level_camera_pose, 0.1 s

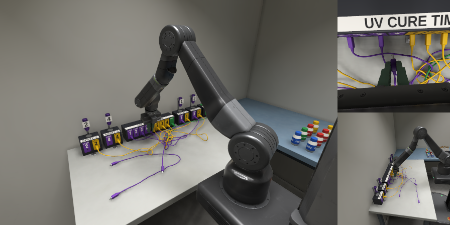R -119 506 888, -10 98 15, 82 0 57, 11. Base. Camera 585, -1 40 91, 100 2 0
R470626472490598515582500557011 B500500500

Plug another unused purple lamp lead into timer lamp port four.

R469633476491598515585500553000
